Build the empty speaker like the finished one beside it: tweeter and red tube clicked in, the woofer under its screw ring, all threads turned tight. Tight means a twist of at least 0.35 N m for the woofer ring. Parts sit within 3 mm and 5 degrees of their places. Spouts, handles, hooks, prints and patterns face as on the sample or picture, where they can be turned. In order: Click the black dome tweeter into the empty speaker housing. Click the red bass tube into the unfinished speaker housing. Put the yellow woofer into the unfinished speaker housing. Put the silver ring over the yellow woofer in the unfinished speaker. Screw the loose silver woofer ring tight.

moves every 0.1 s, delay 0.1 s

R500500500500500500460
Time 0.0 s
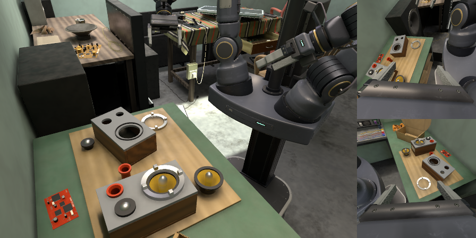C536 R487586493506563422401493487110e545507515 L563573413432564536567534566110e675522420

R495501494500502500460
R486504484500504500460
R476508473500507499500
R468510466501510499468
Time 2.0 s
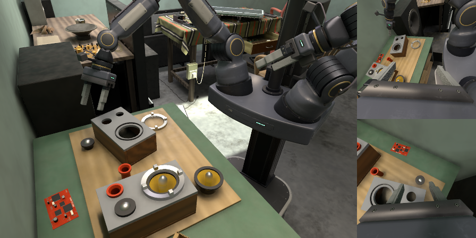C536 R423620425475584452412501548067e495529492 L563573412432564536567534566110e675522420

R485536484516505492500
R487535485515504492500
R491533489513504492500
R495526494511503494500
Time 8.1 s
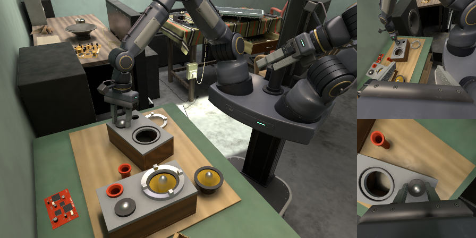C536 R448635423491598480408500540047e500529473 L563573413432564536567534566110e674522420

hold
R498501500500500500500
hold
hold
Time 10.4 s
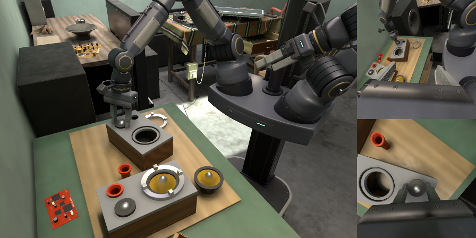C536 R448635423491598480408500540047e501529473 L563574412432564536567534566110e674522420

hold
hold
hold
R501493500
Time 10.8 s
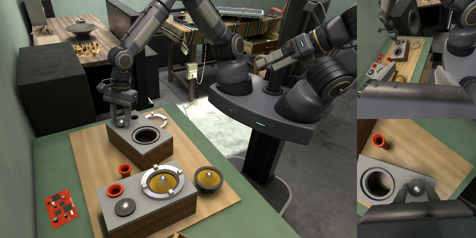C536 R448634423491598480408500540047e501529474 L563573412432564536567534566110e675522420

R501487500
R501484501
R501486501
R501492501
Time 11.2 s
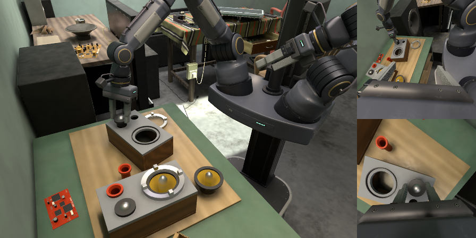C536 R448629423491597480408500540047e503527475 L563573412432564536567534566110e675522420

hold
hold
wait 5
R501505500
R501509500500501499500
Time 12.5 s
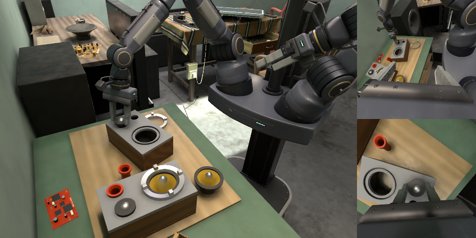C536 R448633423492598480409500541047e502528474 L563573412432564536567534566110e675522420

R501511500
R501511500
R500516500
R500519499
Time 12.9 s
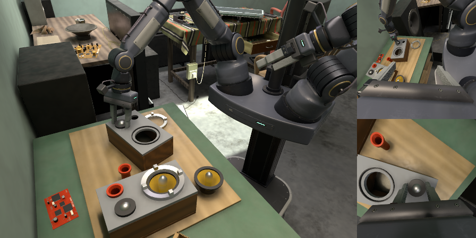C536 R448635423491597480409500540047e501529473 L563573413432564536567534566110e674522420

R500520500
R498501500500500500500
hold
hold
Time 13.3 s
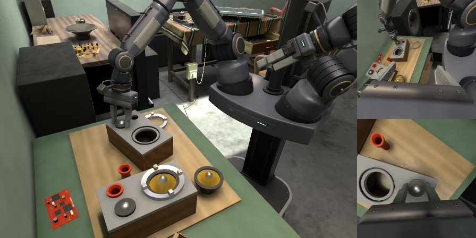C536 R448635423491598480409500540047e501530473 L563574413432564536567534566110e675522420

hold
hold
R500500500
R501499501
R501499501500500500510
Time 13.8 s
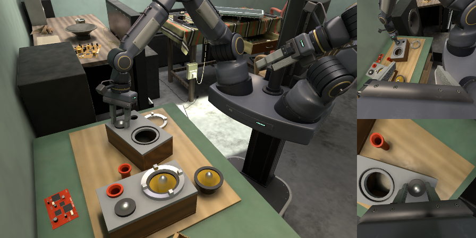C536 R447635423491598480409500540047e501529473 L563573412432564536567534566110e675522420

R501499501500500500509
hold
hold
R500499500
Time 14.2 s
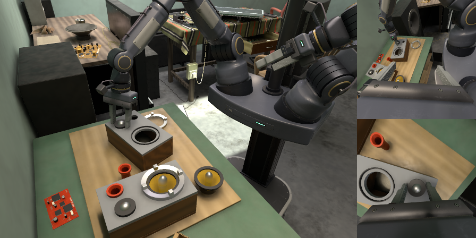C536 R448635423491598480409500540056e501529473 L563573412432564536567534566110e675522420

hold
R500499500498500501500
R501498500491500503500
R501496500486500506500
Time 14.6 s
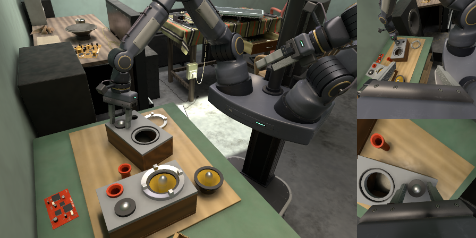C536 R447635422490597477409500540056e501529473 L563573412432564536567534566110e675522420

R500496501484500507500
R500497500483500507500
R500499500483500507500
R500498500485500506500
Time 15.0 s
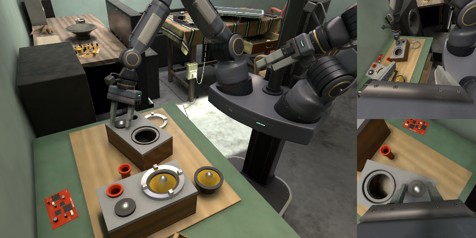C536 R447634422480587455409500540056e498527486 L563573412432564536567534566110e675522420

hold
R500498501497500501500
hold
hold
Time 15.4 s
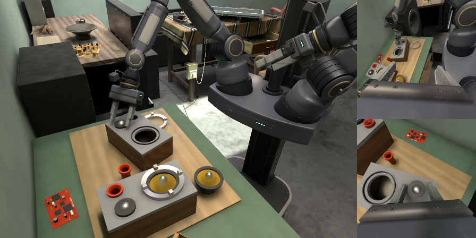C536 R447634422476581446408500540056e494529496 L563573412432564536567534566110e675522420

R501499500500500500460
R501499500500500500460
R501500501500500500460
R500500501
hold
R501499500500500500490
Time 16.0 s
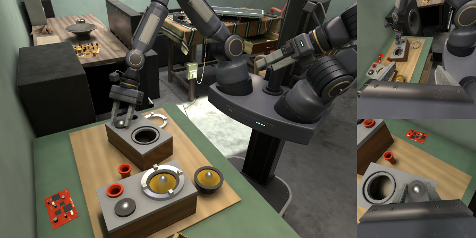C536 R447634422477581446408500540047e494529496 L563573412432564536567534566110e675522420

R501500501500500500490
R500504501500500500490
R500507501
R501511501
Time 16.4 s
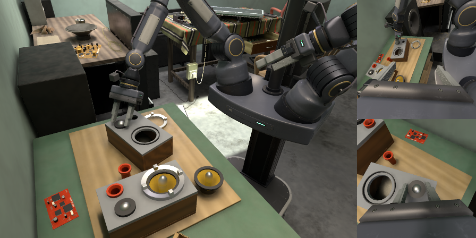C536 R447634422476581446408500540047e494530496 L563573413432564536567534566110e674522420

R501514501
R501517501
R500518500
R500519500
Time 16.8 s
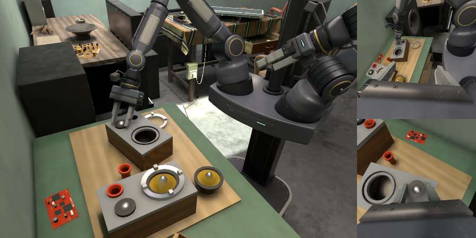C536 R447634422476580445408500540047e493530497 L564573413432564536567535566110e674522420

hold
R498501499500500500500
hold
hold
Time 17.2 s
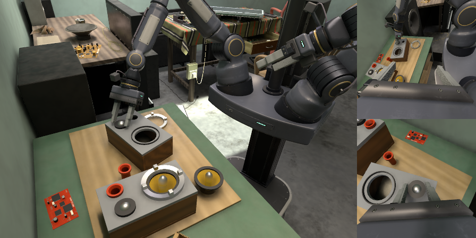C536 R447634422476580445409500540047e493530497 L563574412432564536567534566110e675522420

L501499501
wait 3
R501500501
R501499501
R501498501
R501497501
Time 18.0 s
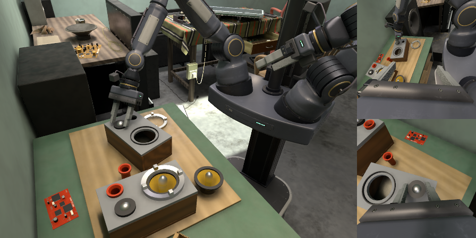C536 R446634422476580445408500540047e493530497 L563574412432564536567534566110e675522420

hold
hold
R501498500
hold
hold
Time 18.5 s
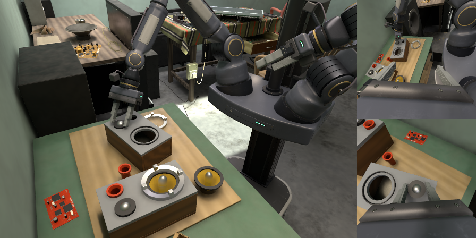C536 R447634422475580445408500540047e493530497 L563573413432564536567534566110e675522420

hold
R501497500
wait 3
R501500501
R501502501499500499510
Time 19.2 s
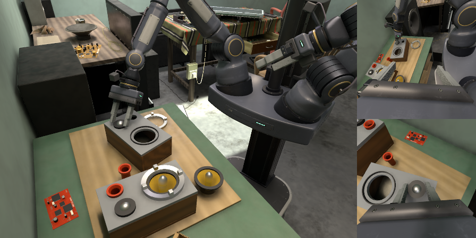C536 R446633422475580445408499540047e494530497 L563574413432564536567534566110e675522420

R501502501500500499509
hold
hold
R501498501
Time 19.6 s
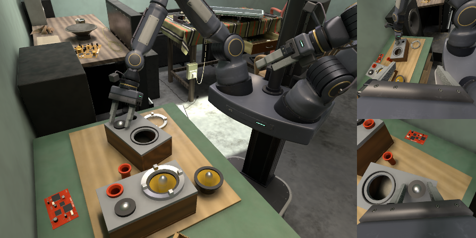C536 R447634422476580445408500540057e493530497 L563574413432564536567534566110e675522420

R501488501
R502479498500500500505
R506481483501500500500
R510490467503501499500
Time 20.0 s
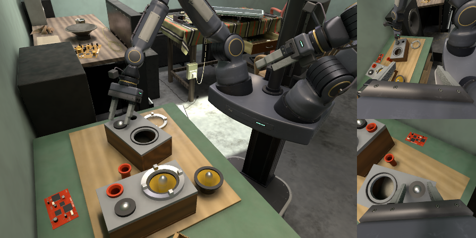C536 R447630421476580445408500540056e496527496 L563574413432564536567534566110e675522420

R512499456503501499500
R513504454503501499500
R513508455503501499500
R513509454502501499500
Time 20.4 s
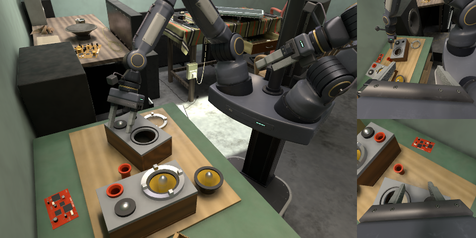C536 R451628404477583449409500542061e501527478 L563574412432564536567534566110e674522420

R513509455502501499500
R513508456
R510506465501501500500e510514469
R507504476501501500500
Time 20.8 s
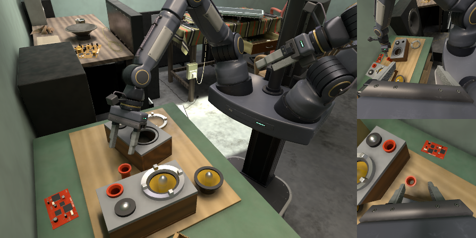C536 R456632384478585452409500542061e507532459 L563574412432564536567534566110e675522420

R504501488501500500500
R502500497
hold
hold
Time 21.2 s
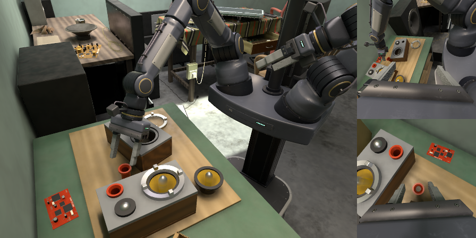C536 R458634377478586453410500543061e509535453 L563574412432564536567534566110e675522420

hold
hold
R500500502
R499500502
hold
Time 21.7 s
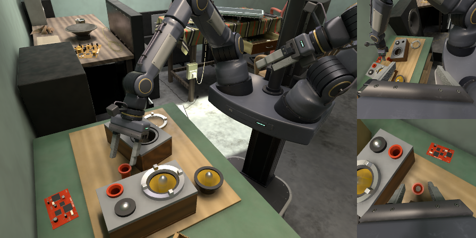C536 R458634377478585453410500543061e509535453 L563574412432564536567534566110e675522420

hold
hold
R500507501
R500515501
R500517500
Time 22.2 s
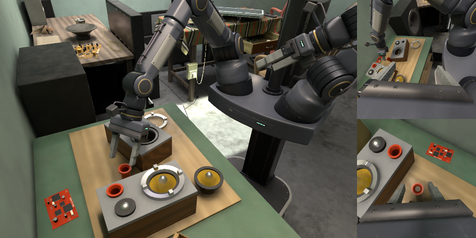C536 R457635377478585453410500543061e508536453 L563574412432564536567534566110e675522420

R499515500
R500513501
R500510501
R501506501
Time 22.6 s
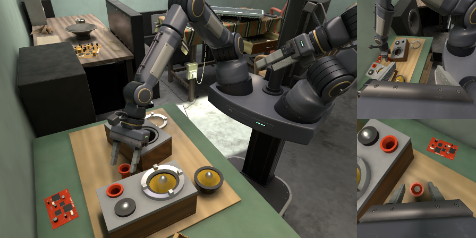C536 R457642377478586453410500543061e506540451 L563574412432564536567534566110e675522420

hold
hold
hold
R500498501
R500497501499500500460
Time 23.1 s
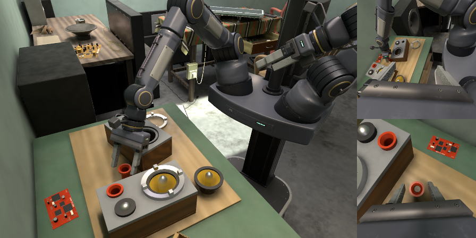C536 R457644377478585453410500543061e505541450 L563574412432564536567534566110e675522420

R500497501499500500460
R500499501500500500460
hold
R501499500500500500460
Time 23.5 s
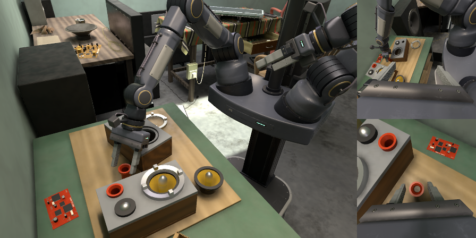C536 R457644377478585453410500543051e505541451 L563574412432564536567534566110e675522420

R501499501500500500460
R500499501500500500490
R500499501500500500490
R500497501500500500490 L500501500500499500460
R501487501 L496506496501496500460
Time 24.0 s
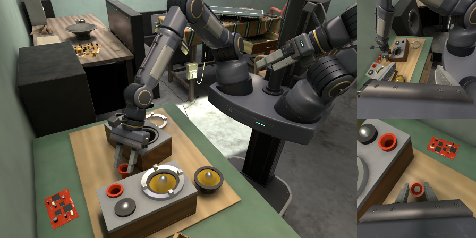C536 R457643377478585453410500543039e505541451 L563574412432564536567534566110e675522420

R501474501500501500500 L491512492502492499460
R500460501500502500500 L485519487503487499460
R500452505500503500500 L482524483504484498460
R499455517500504500500 L481525482505483498460
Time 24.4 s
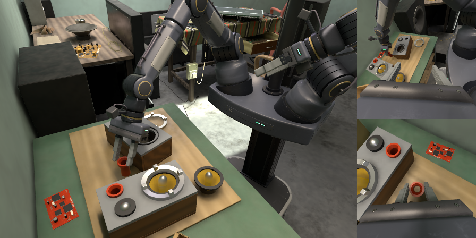C536 R457633377477585453410500544039e509535453 L559579409429564530559531574077e671519419

R498461531500504500500 L481526482505482499500
R498474543500504500500e506475534 L481525482504482499500
R498483549500504500500e503477537 L481526481504482498500
R498491551500504500500e502482536 L481526481505483498500
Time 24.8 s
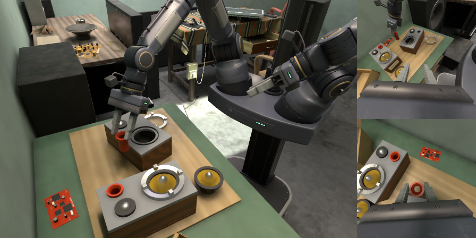C536 R457617389474585454413500550039e515523464 L550590400425564515539524589037e658514415

R498495552501503500500 L482526481505483499500
R498497546501503500500 L485522484503485499500
R499498539 L488518486503487499500
R500499535500502500500 L488517488503488499500
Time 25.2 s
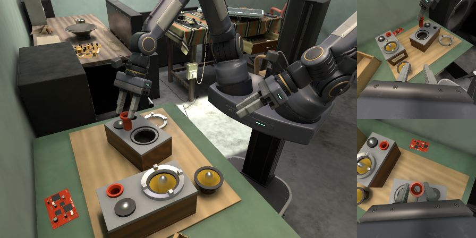C536 R456614410472585456416500554039e517516479 L542601393424566501516517597037e641510410

R499500533500503500500 L489516489503489499500
R499501533 L489517488503489499500
R499502532500502500500 L489516488503488499500e461498505
R499506527500502500500 L487518486503486499500e451499512
